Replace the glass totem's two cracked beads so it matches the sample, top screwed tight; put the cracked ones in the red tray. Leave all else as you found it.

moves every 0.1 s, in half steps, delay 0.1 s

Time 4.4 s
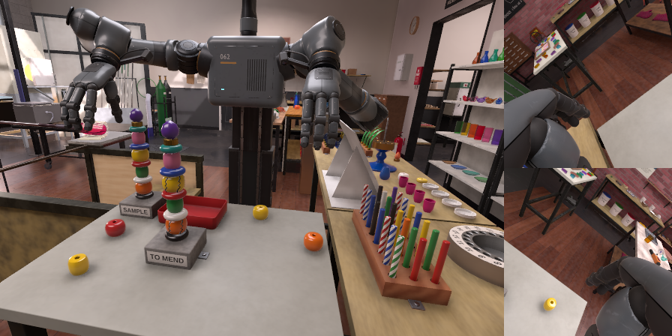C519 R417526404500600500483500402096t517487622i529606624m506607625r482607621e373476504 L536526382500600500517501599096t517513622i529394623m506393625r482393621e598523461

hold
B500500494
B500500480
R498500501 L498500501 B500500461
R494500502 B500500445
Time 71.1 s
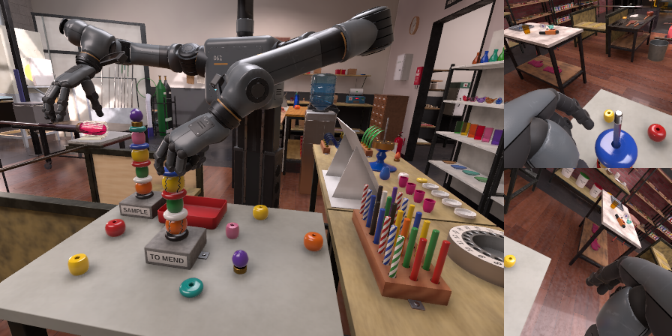C519 R386526432499600500457500410096t517487622i529606623m506607625r482607621e371476540 L467546382470587540572493569041t516494623i527415625m506456575r487460567e573472421

L487516518
hold
L501502502
hold
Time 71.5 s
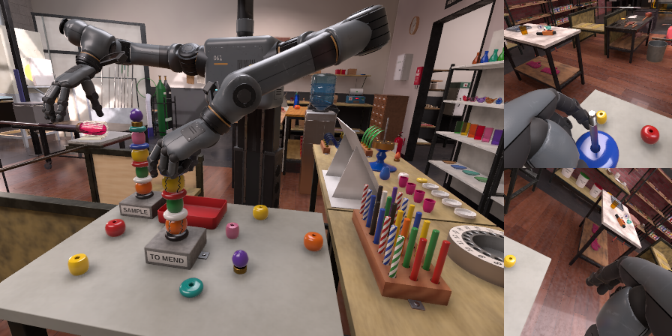C519 R386526432500600500457500410096t517487622i529606623m506607625r482607621e371476540 L463549386469587539572494569041t516494623i527415625m506456575r487460567e571472420

hold
Lt500496500i499505500
hold
Li499505500
Lt500497500i499505500
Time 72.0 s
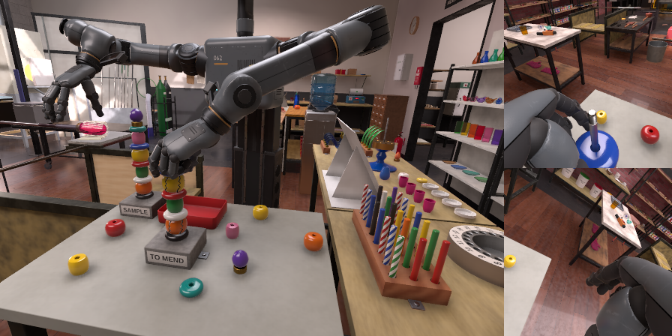C519 R386526432500600500457500410096t517487622i529606623m506607625r482607621e371476540 L463549386469587539572494569036t516490623i527419625m506456575r487460567e571472420

Lt500497500i499505500
Lt500501500i500501500
Lt501494500i500506499m500500499r500500499
Lt501486499i499514498m500500497r500500497
Lt502480498i499519497
Lm500500497r500500497
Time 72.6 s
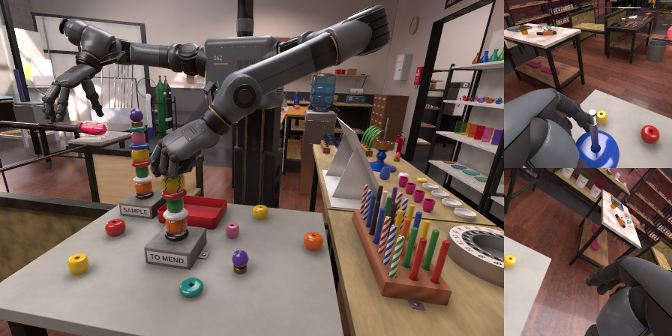C519 R386526432500600500457500410096t517487622i529606623m506607625r482607621e371476540 L463549386469587539572494569033t516489624i526422625m506456574r487460566e571472420

L500492500t502479497i498520496m500500497r500500497
L500478500m500500497r500500497
L500458500t503479497m500500497r500500497
L501438502m500500497r500500497
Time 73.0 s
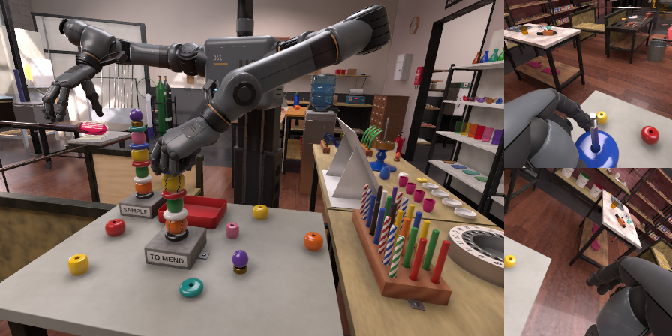C519 R386526432500600500457500410096t517487622i529606623m506607625r482607621e371476540 L463547386469587539572494569032t515488623i526423625m506456570r487460562e572471420

L500422500
L500418500t505480497m500500497r500499498
L506420498e511470511
L514426491e511470513
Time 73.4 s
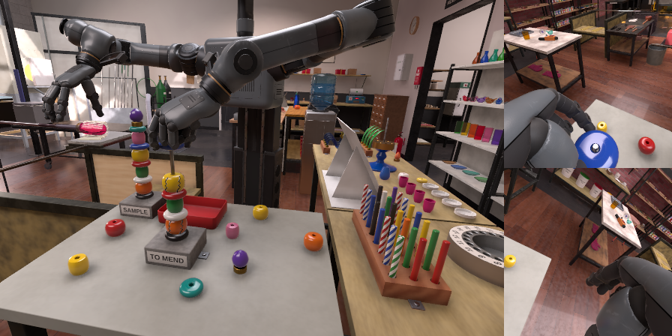C519 R386526432500600500457500410096t517487622i529606623m506607625r482607621e371476540 L463532386469587539572495569032t515488623i526423625m506456567r487460559e575466423

L528460479m500499498r500499499
L549516467
L564556455
L567570451i498521495r500499499
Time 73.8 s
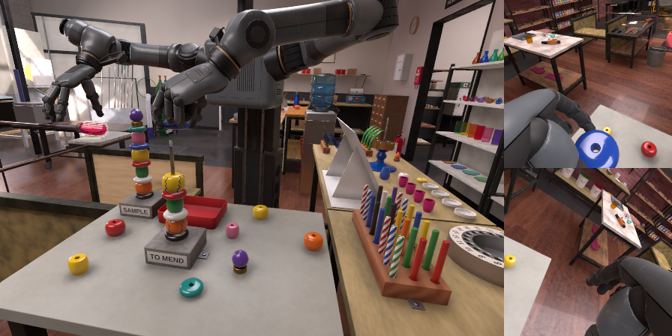C519 R386526432500600500457500410096t517487622i529606623m506607625r482607621e371476540 L470524381469587539572495569032t516488623i526423625m506455564r487458558e578464425

L565570452
L565570457
L563570457
L559574459e495532493
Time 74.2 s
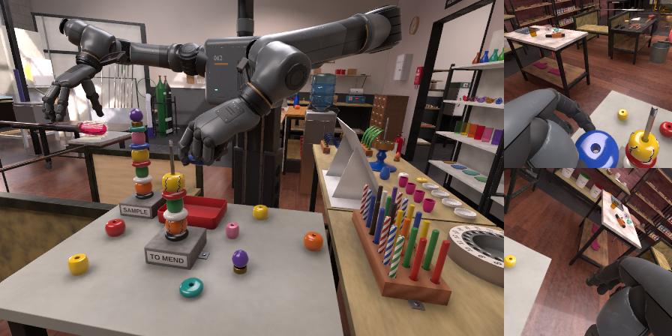C519 R386526432499600500457500410096t517487622i529606623m506607625r482607621e371476540 L484539371469587539572494569032t515488623i526423625m506455564r486457557e581471425

L556580462
L551584464
L546590468
L539592473499500498500
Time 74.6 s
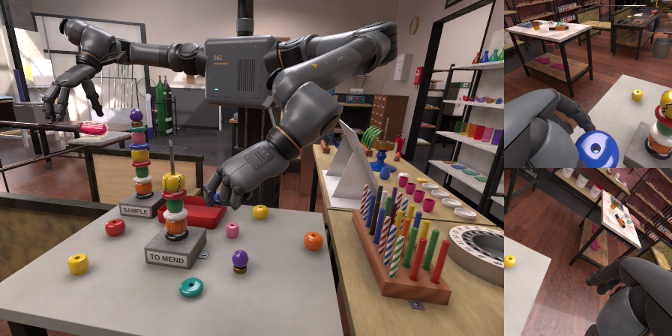C519 R386526432499600500457500410096t517487622i529606623m506607625r482607621e371476540 L496557362469586539572494569032t515488623i526423625m506455564r486457557e579480424

L535596479
L531596480e464562490
L527594481
L522590483
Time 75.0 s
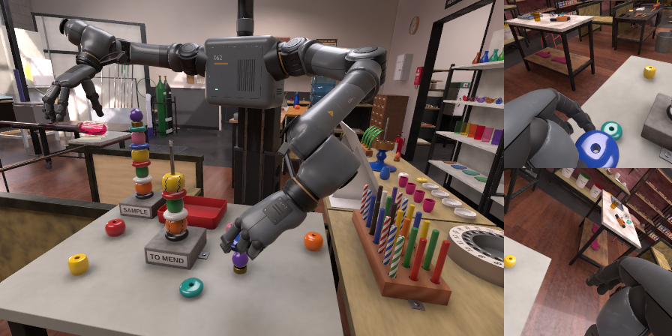C519 R386526432499600500457500410096t517487622i529606623m506607625r482607621e371476540 L503577357469587540572494569032t515488623i526423625m506455564r486457557e574494422

L515582490
L509568495
L504550499
L500530500
